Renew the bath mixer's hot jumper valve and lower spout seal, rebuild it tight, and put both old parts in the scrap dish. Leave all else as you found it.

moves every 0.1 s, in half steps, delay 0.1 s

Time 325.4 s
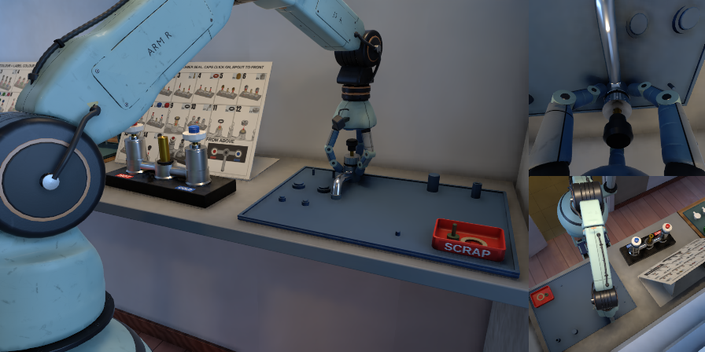C518 R547564459500600500455500589035t500475647i522513647m478513647e488470402

Rt500505498i494496497m506496497
Rt500516493i482489490m519489490
Rt500521491i478487487m524486487
R500492500
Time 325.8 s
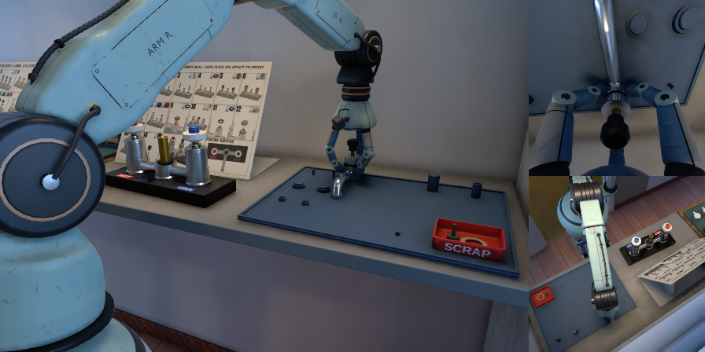C518 R547564459500600500455500589032t500476646i520512646m479512646e488471402

R500480500t500518492
R498462499
R497446498t500519491i477487487m523486487
R482438499500498500500t500522489i474486484m526484484
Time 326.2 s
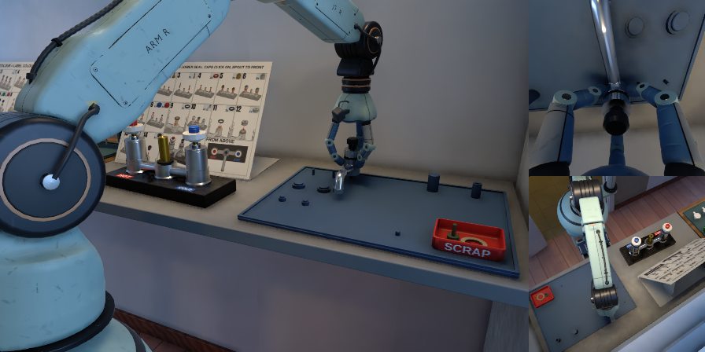C518 R547559459500600500455500589031t500476646i520511646m480512646e487469401

R459440499t500524487i471484481m528482481
R434448498497500501500t500525486i470483480m530482480
R414456496
R404462497496498502500t500525487m529482481
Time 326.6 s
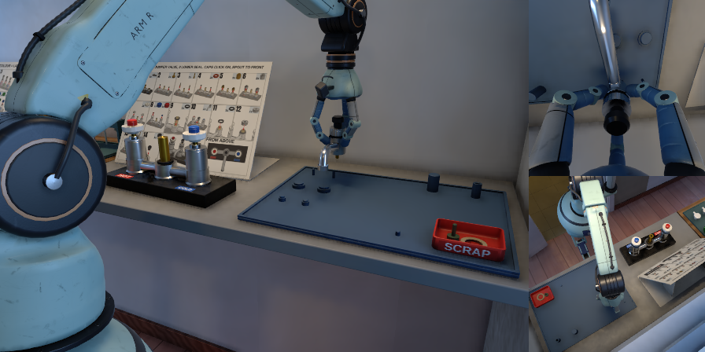C518 R534546458500600500455500589030t500477646i520511646m480513645e477458396

R402466498
R402470498
R400470497498498503500
R400470497496498502500
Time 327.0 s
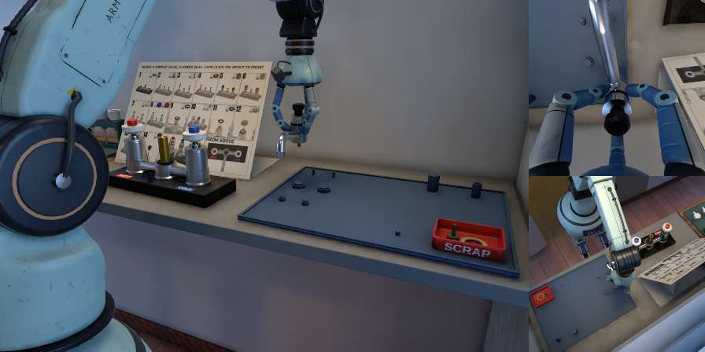C518 R514540458500600499454501589030t500477646i520511646m480513645e468450392

R402470498496498502500
R400470497
R400470497498500503500i469484480m528480481
R400468497495498504500
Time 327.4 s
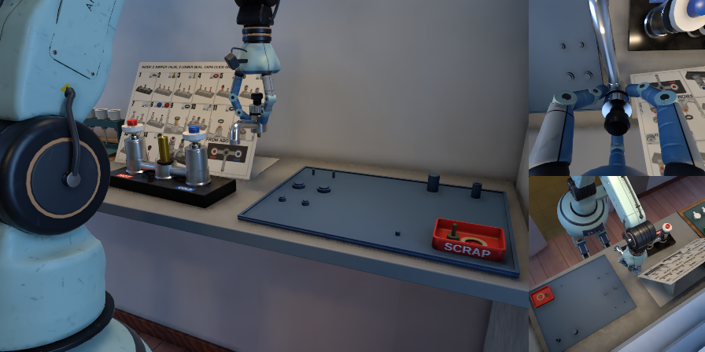C518 R492534458499600497453502588030t500477646i520511646m480513645e457444386

R403470499
R403470499
R400470497498500503500
R400472497497498505500
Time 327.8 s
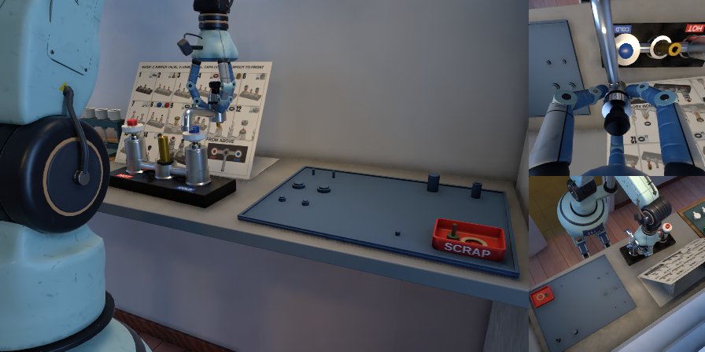C518 R471527457498600495452503588030t500477646i520512646m480512645e450440380

R401474500
R408482499496500502500
R419492499
R440510500
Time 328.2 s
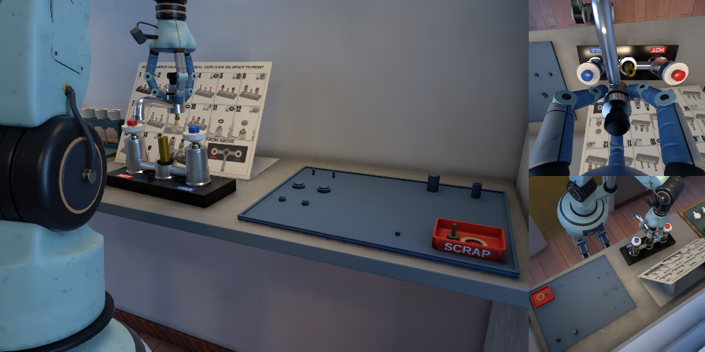C518 R449523457497600494451504587030t500477646i520512646m480512645e446438376

R466530499
R486536501
R497530501499498502500
R500520500
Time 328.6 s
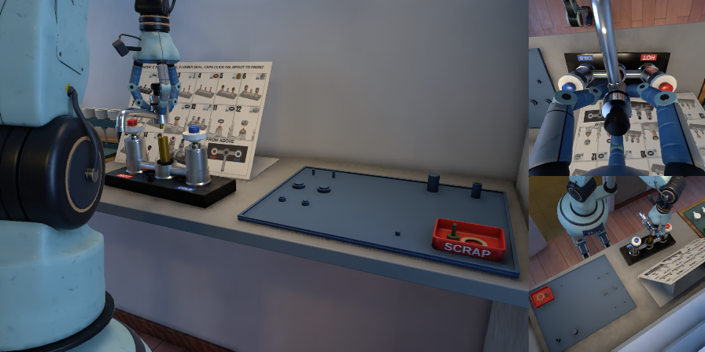C518 R443529457496600493451504587030t500477646i520512646m479512645e445438378

R500512500
R500506500
hold
hold
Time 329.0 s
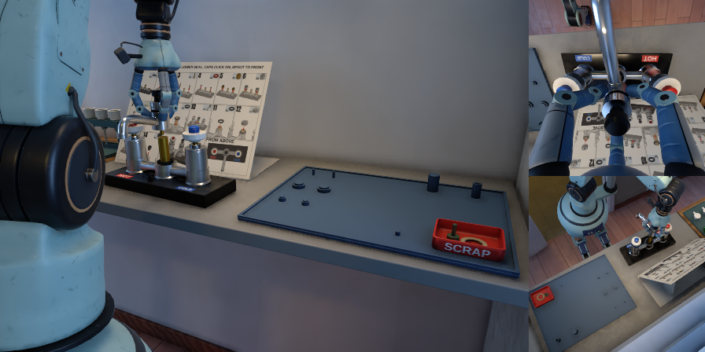C518 R443532457496600493450504587030t500477646i520512646m479512645e445439379

hold
R500508500
R502520501500496500500
R502526501500494500500
R500524500499494502500
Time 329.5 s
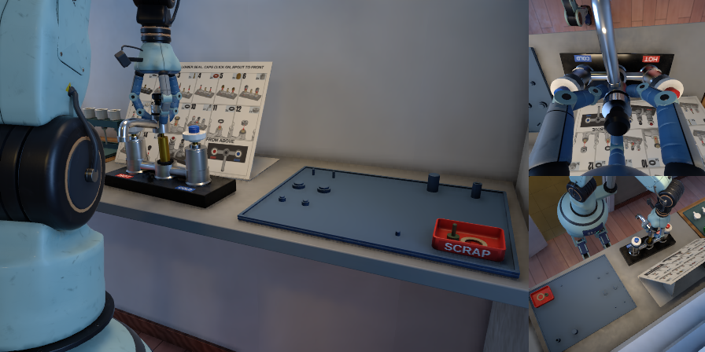C518 R443535457496600493449504586030t500477646i520512646m479512645e445439380

R498518499
R500512500500498500500
hold
hold
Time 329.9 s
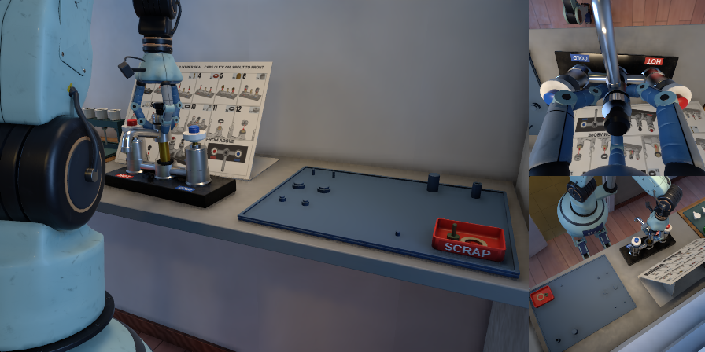C518 R443539457496600493447504584030t500477646i520512646m479512645e445440381

hold
R500510500
R500524500
R500532500
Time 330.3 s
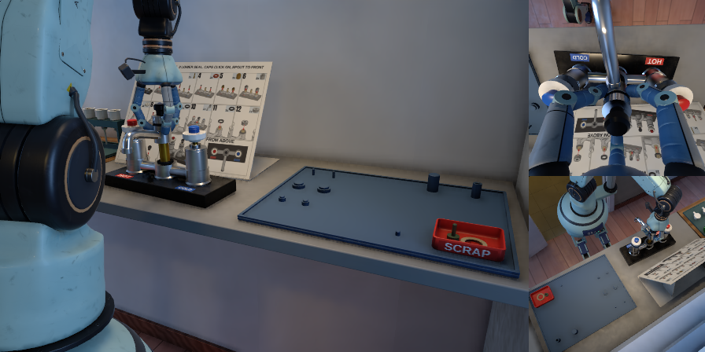C518 R443540457496600493447504584030t500477646i520512646m479512645e445440383

R500534500
R500532500
R500526500
R500516500
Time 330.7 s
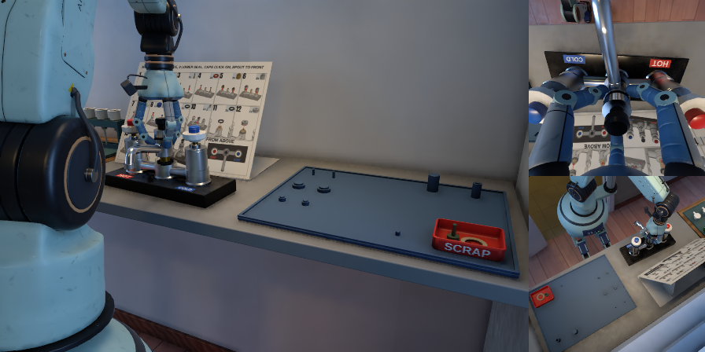C518 R443547457496600493447504584030t500477646i520512646m479512645e445441385

R500510500
R498506499
hold
hold
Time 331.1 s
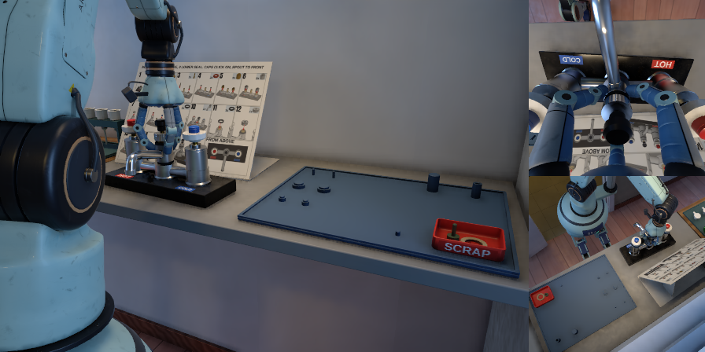C518 R443550457496600493447504584030t500477646i520512646m479512645e445442386

R500506500t500519491i477486486m523486487
Rt500507498i491495497m508495497
Rt500499500i501501500m499500500
Rt500497500i502502500m497501500
Rt500495500i504503500m496502500
Rt500494500i505503500m495503500
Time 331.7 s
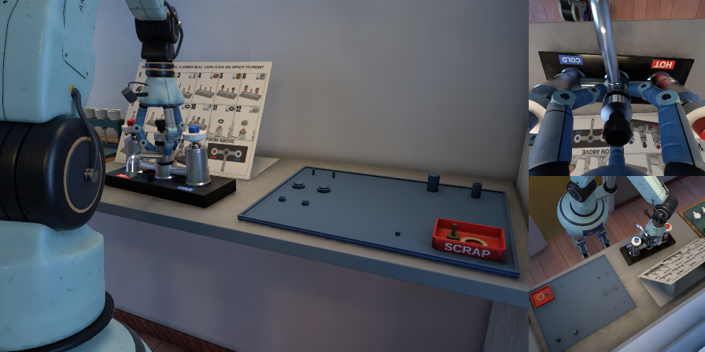C518 R443550457496600493447504584037t500474646i522514646m477513646e445442387

Rt500495500i505503500m496502501
Ri503501500
R500498500
R500488500504502498500
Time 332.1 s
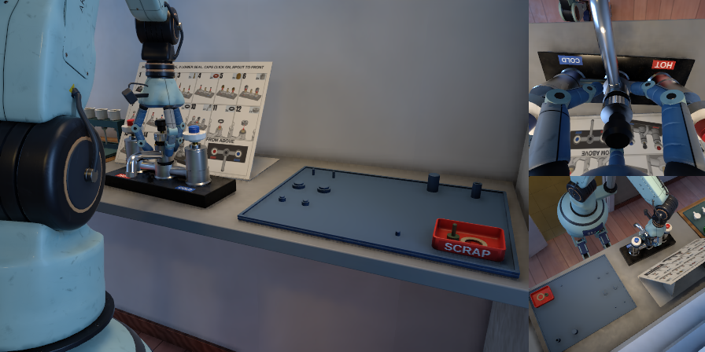C518 R443550457496600493447504584046t500469646i527516646m473515646e445442387

R498478499506504497500
R499470497507504495500
R501470498507506495500
R500476500506504497500
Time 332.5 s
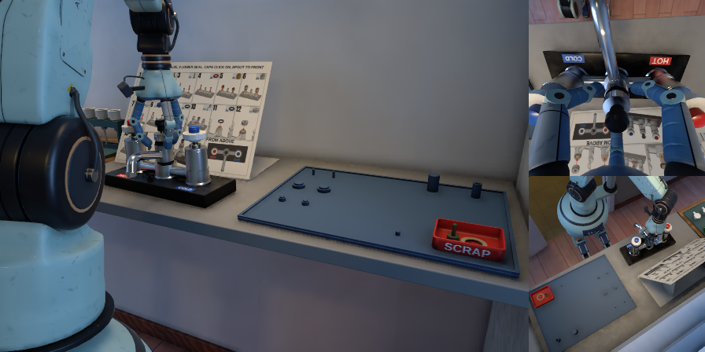C518 R443545457499600497449502586046t500469646i527516646m473515646e445440383

R500484500504502498500
R500492500
hold
hold
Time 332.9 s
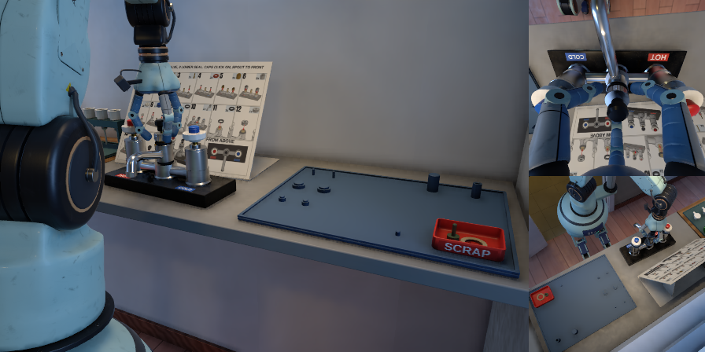C518 R443542457500600500450500587046t500469646i527516646m473515646e445439379

Rt500504500i497498500m504498500
hold
Ri497498500m504498500
Rt500504500i497498500m504498500
Ri497498500m504498500
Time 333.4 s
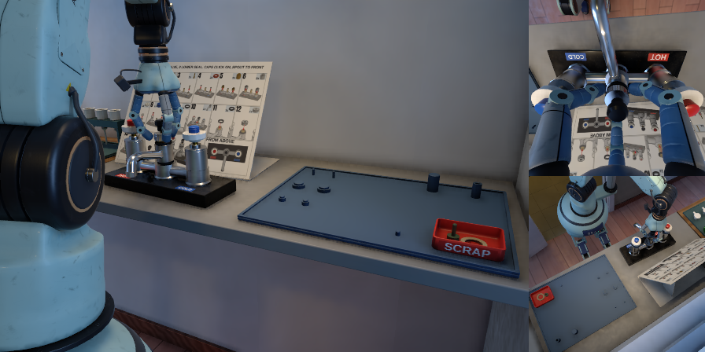C518 R443542457500600500450500587039t500473646i524514646m477514646e445439379

Rt500503500i497498500m504498500
Rt500503501i497498501m504498500
Rt500504501i497498501m500500499
Rt500499500i499500500m502499499
Rt500507496i489494494m512493494
Rt500514493i482490490m521488490
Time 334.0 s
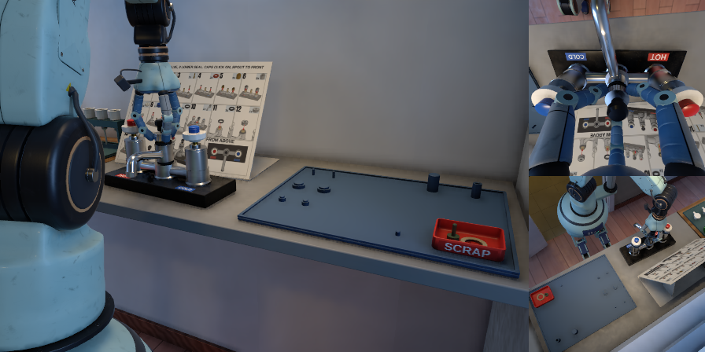C518 R443542457500600500450500587033t500476647i521512647m478512647e445439379

Ri482490490m520488490
R500498500500508500500m519489490
R500498500500542500500
R498498499500580500500
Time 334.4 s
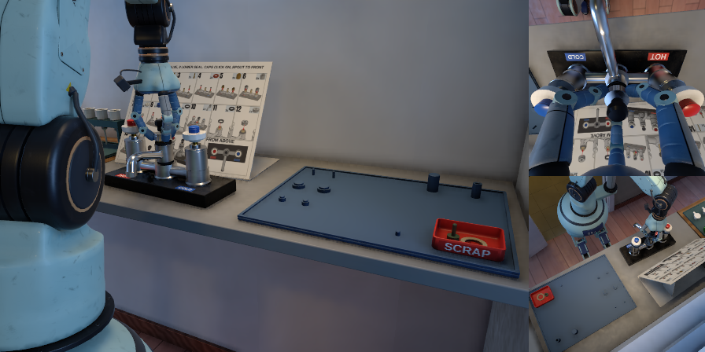C518 R443542457500600500453500588029t500477646i520511646m480511646e445439379

R498498499500596500500
R500500500500600500500t500515493i480490489m521487489
R500500500500600500500t500517492i477488487m523486487
R498498499500598500500t500519490i475487485m525485484
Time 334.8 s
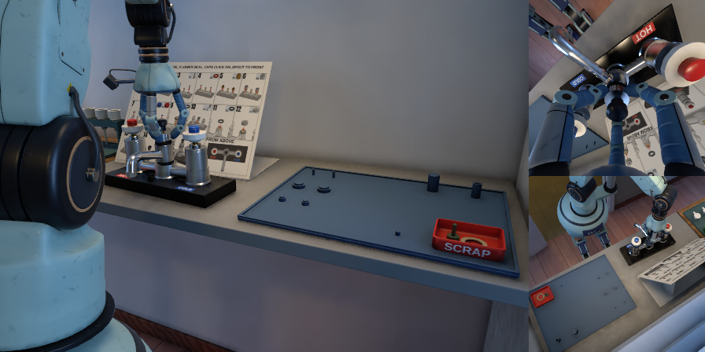C518 R443543457500600500518500598029t500477646i520511646m481512646e445439380

R498498499500600500500
R498498499500600500500t500519491m525484485
R500498500500600500500
R500498500500600500500
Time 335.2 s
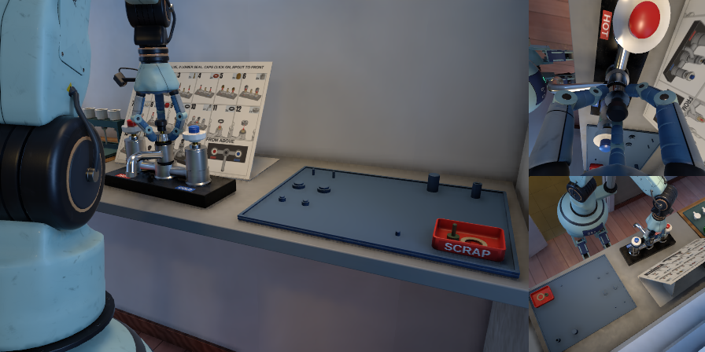C518 R443543457500600499580500559029t500478645i520511646m481512646e445439380

R500498500501600498500
R500498500501600498500
R500498500502600501500
R500498500502602501500
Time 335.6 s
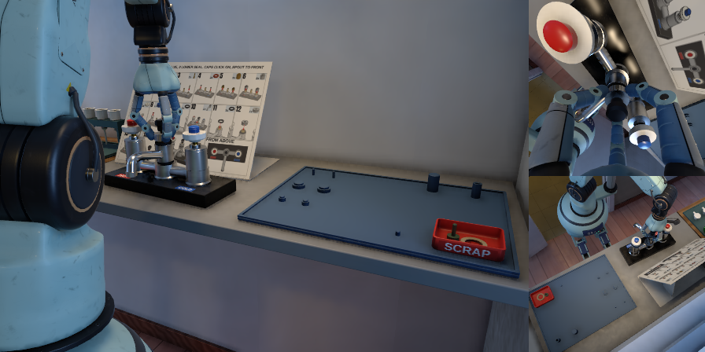C518 R443543457500600500599500488029t500478645i520510646m481512646e445439379

R500498500500600500500
R500498500500600500500
R500498500500600500500i474488485m524484485
R500498500500592500500
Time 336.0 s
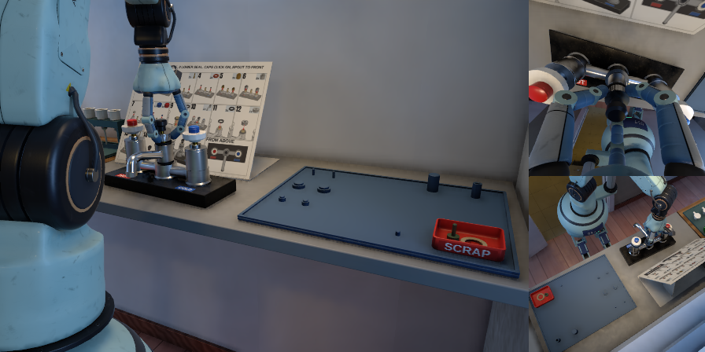C518 R443543457500600500563500422029t500478645i520510646m481512646e445439379

R500498500500558500500
R500498500500520500500
Rt500516492i477490487m521485487
Rt500513495i481492491m516488491
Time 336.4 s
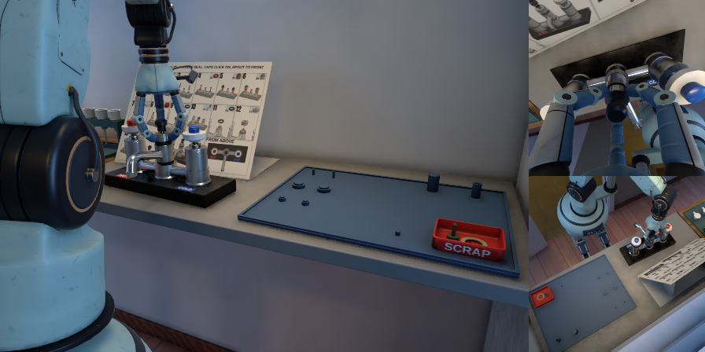C518 R443543457500600500524500403029t500478645i520511646m481511646e445439379

hold
Rm517488491
Rt500513494
R498498499
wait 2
R500498500500498500500t500507497i490496496m509494496
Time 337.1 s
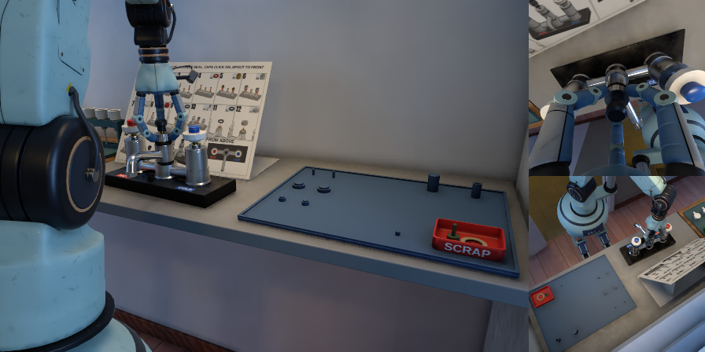C518 R443543457500600500524500403029t500477646i520511646m480511646e445439379

Rt500500501i499500500m501500500
R498498499500498500500t500498500i502501500m498501500
R498498499500490500500t500496500i504502500m497502500
R500498500500454500500t500494499i505503499m494503499
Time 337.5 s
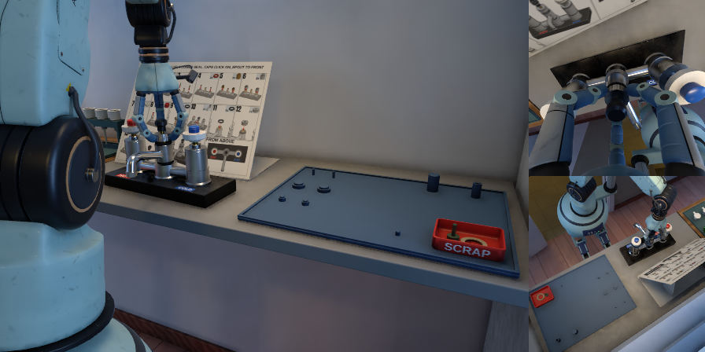C518 R443542457500600500526500404033t500475647i522512646m479512647e445439379

R500500500500416500500t500493500i505503500m494503500
R500500500500402500500t500496500
R500500500500400500500
R500500500500398500500
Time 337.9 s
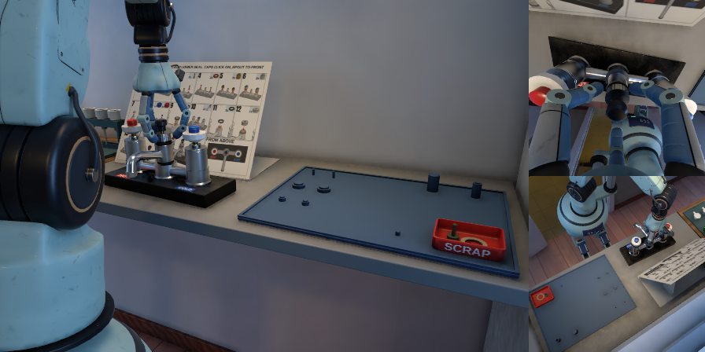C518 R443542457500600500571500429045t500469646i526515646m474515646e445439379

R500500500500396500500
R500500500500396500500
R500500500500398500500
R500500500500398500500
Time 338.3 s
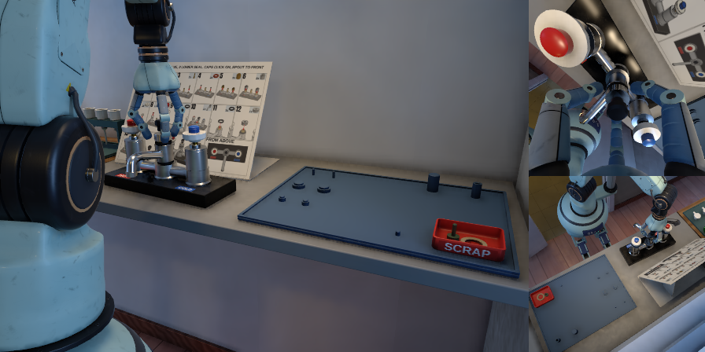C518 R443542457500600500600500499046t500469646i527515646m473515646e445439379

R500500500500398500500
R500500500500398500500
R500500500500398500500
R500500500500398500500
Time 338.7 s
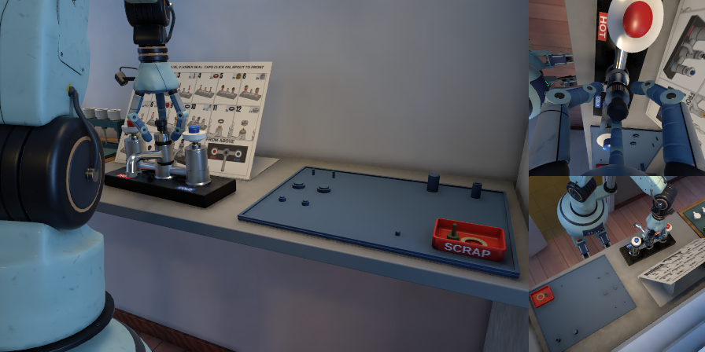C518 R443542457500600500572500570046t500469646i527515646m473515646e445439379

R500500500500398500500
R500500500500396500500
R500500500500396500500
R500500500500398500500
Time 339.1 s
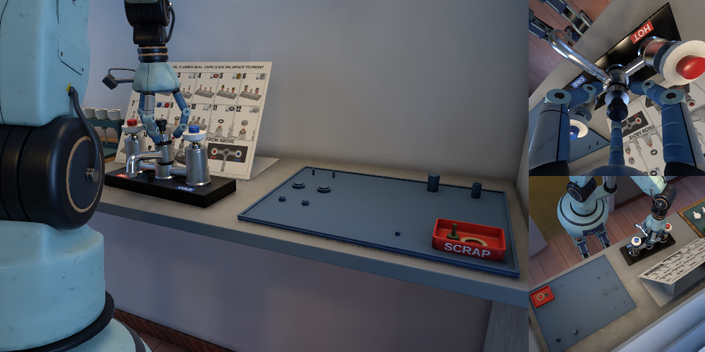C518 R443542457500600500492500600046t500469646i527515646m473515646e445439379

R500500500500398500500
R500500500500396500500
R500500500500398500500
R500500500500400500500
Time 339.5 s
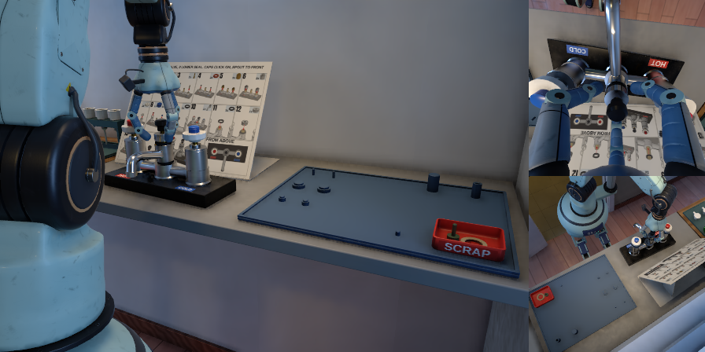C518 R443542457500600500431500572046t500469646i527515646m473515646e445439379

R500500500500398500500
R500500500500398500500
R500500500500398500500
R500500500501398498500
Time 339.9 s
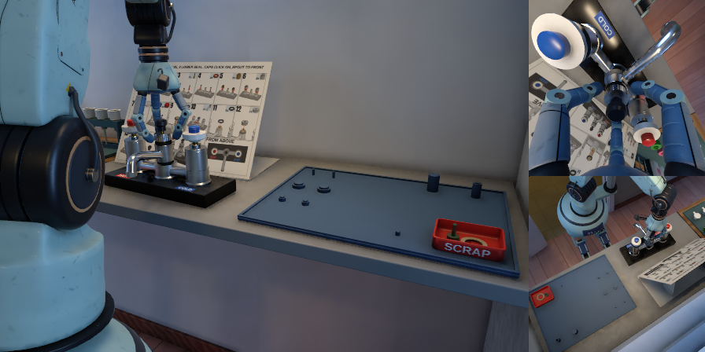C518 R443542457500600500400500503046t500469646i527515646m473515646e445439379

R500500500501398498500
R500500500500398500500
R500500500500396500500
R500500500500398500500
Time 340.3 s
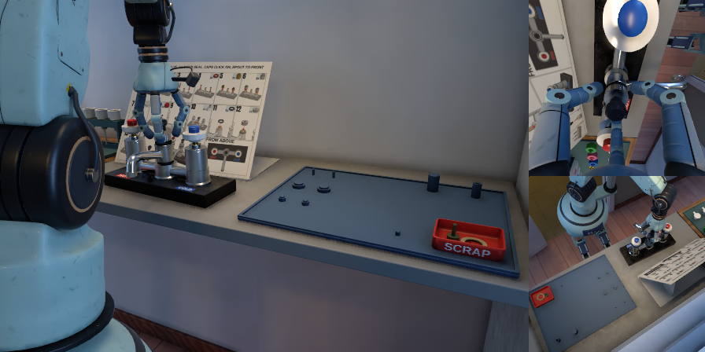C518 R443542457500600500427500432046t500469646i527515646m473515646e445439379

R500500500500404500500
R500500500500442500500
R500500500500480500500
hold
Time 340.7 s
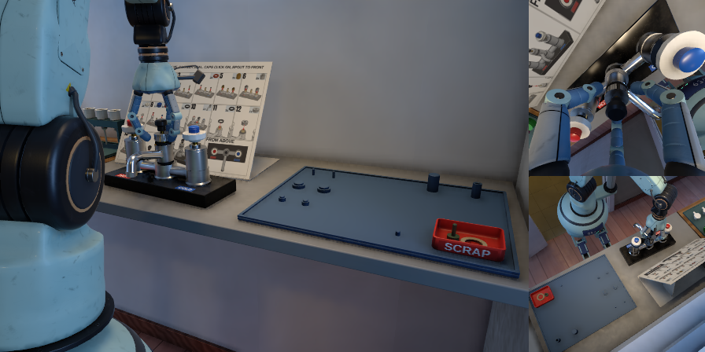C518 R443542457500600500482500402046t500469646i527515646m473515646e445439379

hold
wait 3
R500502500
hold
hold
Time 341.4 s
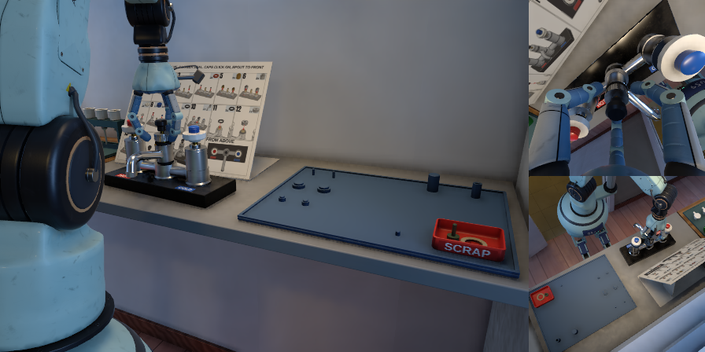C518 R443542457500600500484500401046t500469646i527515646m473515646e445439379

hold
Rt500504500i496498500m504498500
hold
Rm504498500
Rt500504500i496498500m504498500
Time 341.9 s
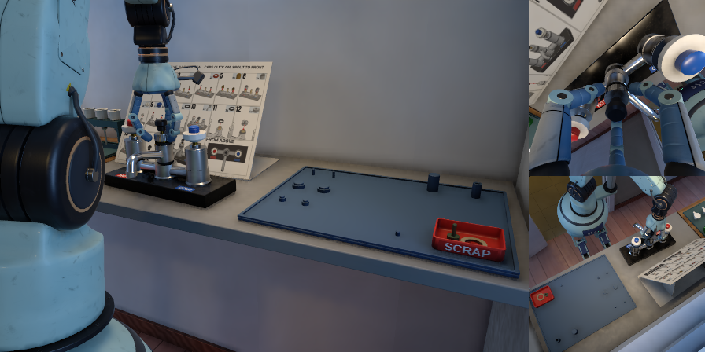C518 R443542457500600500484500401040t500472646i524514646m476514647e445439379

Ri496498500m504498500
Rt500504500m504498500
Rt500499500i496498500m504498500
Rt500501500i499499500m501499500
Rt500508497i489494495m511494495
Rt500517493i480488489m520489489
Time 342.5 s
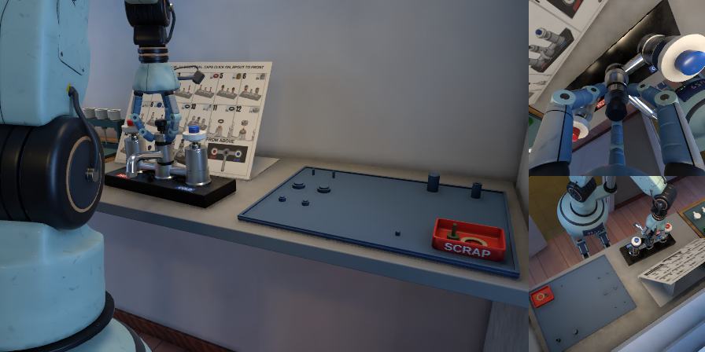C518 R443542457500600500484500401033t500474646i521512647m479511647e445439379

Rt500522490i474485484m526485484
hold
R500500500500524500500t500520491
R500500500500566500500
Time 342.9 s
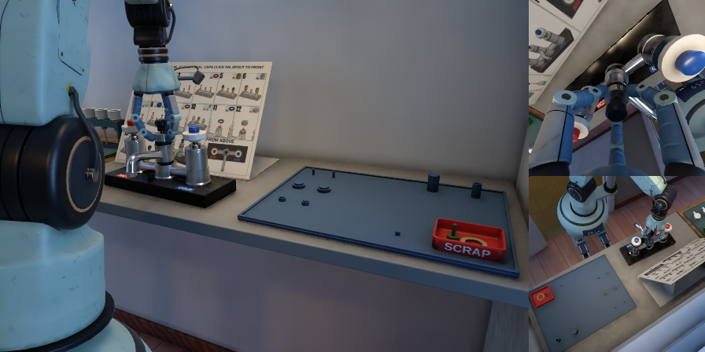C518 R443543457500600500477500403029t500477646i520511646m481511646e445439379

R500500500500592500500
R500500500500602500500
R501500498500604500500
R501500498500604500500
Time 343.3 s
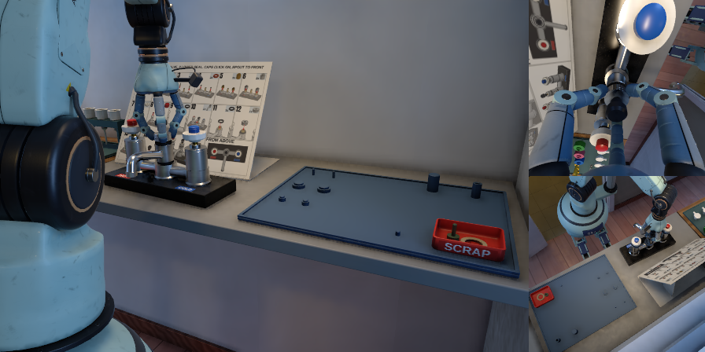C518 R443543457500600500417500444029t500477646i520511646m482511646e445439379

R501500498500602500500
R501500498500602500500
R501500498500604500500
R501500498499604502500
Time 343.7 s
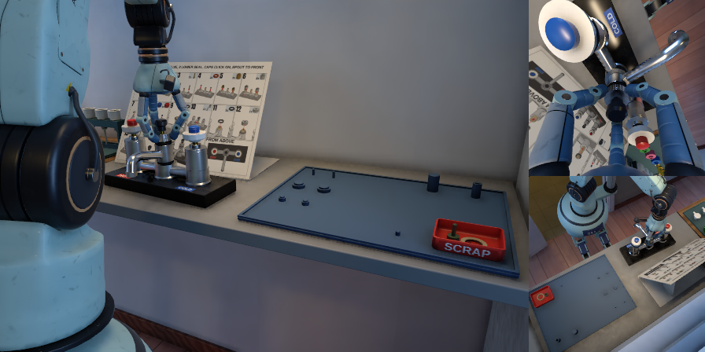C518 R443543457500600501402500518029t500477646i520511646m482511646e445439379

R501500498499604502500
R499500497498604499500
R499500497498602499500
R499500497500602500500
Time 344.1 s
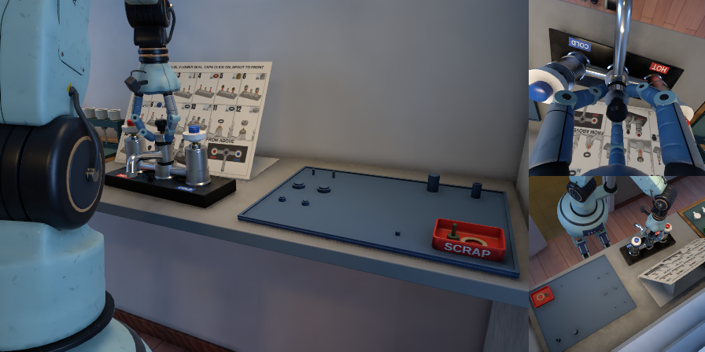C518 R443543457501600500436500577029t500477646i520511646m481511646e445439379

R499500497500604500500
R499498497500604500500
R498498499500604500500
R498500499502604501500i474487485m524484485
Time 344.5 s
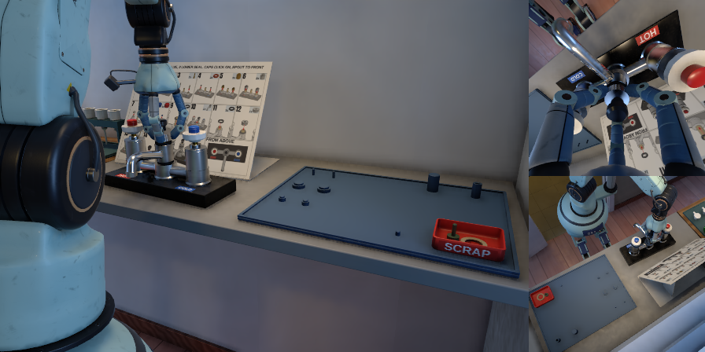C518 R443543457501600500509500600029t500477646i520511646m482511646e445439379

R498500499502602501500
R498498499500602500500
R498500499500604500500
R498500499500602500500
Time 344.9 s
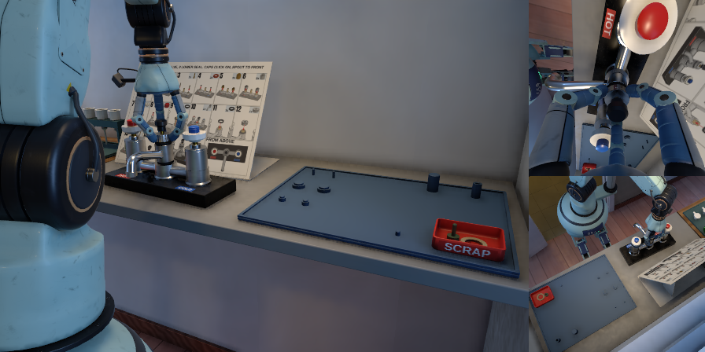C518 R443543457500600500582500557029t500477646i519512646m481511646e445439379

R498498499500604500500
R497500501500604500500
R498500499500602500500
R500498500500602500500
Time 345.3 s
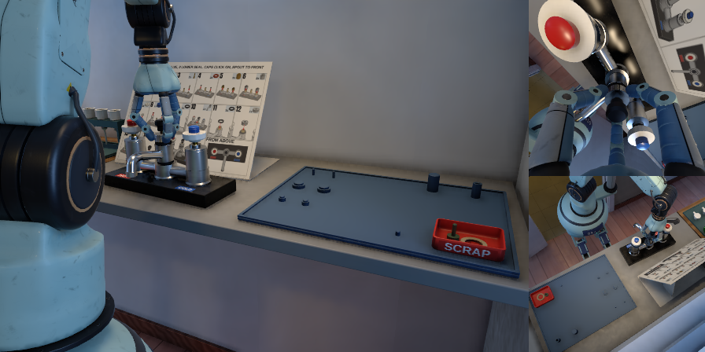C518 R443543457500600500600500491029t500477646i519512646m481511646e445439380

R500500500500602500500
R500500500500604500500
R500498500500604500500
R500500500500604500500
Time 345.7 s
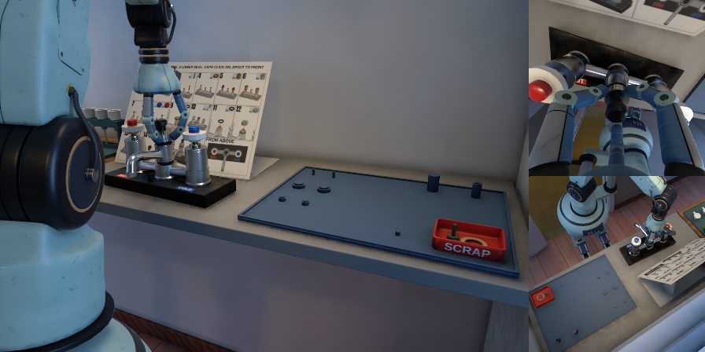C518 R443543457500600500564500424029t500477646i519512646m481511646e445439380

R500500500501580498500
R500498500501538498500
R500500500500508500500
hold
